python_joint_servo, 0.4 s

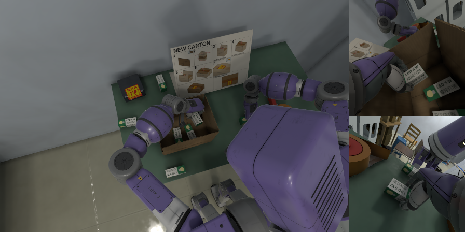R joints 97 53 -108 87 112 -85 -135, 361 -278 28, -2 1 -100, -96 28 2, 46, tips 15 17 124, 21 78 125, 4 79 125, -13 78 122. L joints 101 31 -97 90 104 -46 -41, 478 -11 113, 0 -2 -100, -1 100 -2, 31, tips 16 -23 125, 22 -69 125, 4 -69 125, -12 -68 121. Torso joints 464. Base. Camera 214 221 987, 32 -15 -94, -42 -91 0
right.servo_j([1.699, 0.918, -1.886, 1.516, 1.948, -1.490, -2.364])
right.gripper.move(0.046)
right.move_thumb(0.015, 0.017, 0.124)
right.move_index(0.021, 0.078, 0.125)
right.move_middle(0.004, 0.079, 0.125)
right.move_ring(-0.013, 0.078, 0.122)
left.servo_j([1.759, 0.539, -1.687, 1.572, 1.824, -0.802, -0.711])
left.gripper.move(0.031)
left.move_thumb(0.016, -0.023, 0.125)
left.move_index(0.022, -0.069, 0.125)
left.move_middle(0.004, -0.069, 0.125)
left.move_ring(-0.012, -0.068, 0.121)
torso.move(0.464)
base.move(0.000, 0.000, 0.000)

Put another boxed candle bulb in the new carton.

right.servo_j([1.696, 0.916, -1.887, 1.514, 1.948, -1.487, -2.365])
right.gripper.move(0.033)
right.move_thumb(0.015, 0.022, 0.124)
right.move_index(0.021, 0.070, 0.125)
right.move_middle(0.004, 0.071, 0.125)
right.move_ring(-0.013, 0.069, 0.122)
left.servo_j([1.626, 0.461, -1.713, 1.424, 1.804, -0.718, -0.822])
left.gripper.move(0.016)
left.move_thumb(0.016, -0.034, 0.122)
left.move_index(0.021, -0.063, 0.124)
left.move_middle(0.005, -0.066, 0.124)
left.move_ring(-0.013, -0.066, 0.121)
